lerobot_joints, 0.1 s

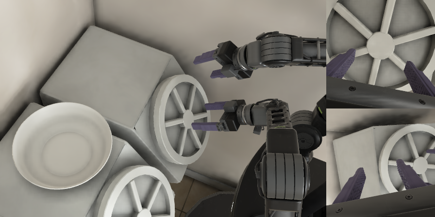R joints 3 -20 35 111 -36 71 121, 426 -176 1239, 58 -21 -79, -81 -11 -57, 64. L joints -47 30 27 122 -81 69 -72, 387 -140 1036, 79 0 -61, 14 97 18, 99. Torso joints 541. Camera 361 523 2043, 13 -53 -84, -92 -38 9
{"right_j1.pos": 2.7, "right_j2.pos": -20.1, "right_j3.pos": 34.5, "right_j4.pos": 111.5, "right_j5.pos": -35.8, "right_j6.pos": 70.5, "right_j7.pos": 120.6, "right_grip.pos": 58, "left_j1.pos": -47.4, "left_j2.pos": 30.3, "left_j3.pos": 26.5, "left_j4.pos": 122.1, "left_j5.pos": -81.5, "left_j6.pos": 69.1, "left_j7.pos": -71.5, "left_grip.pos": 90, "t1.pos": 541.5}

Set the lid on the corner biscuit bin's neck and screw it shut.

{"done": true}
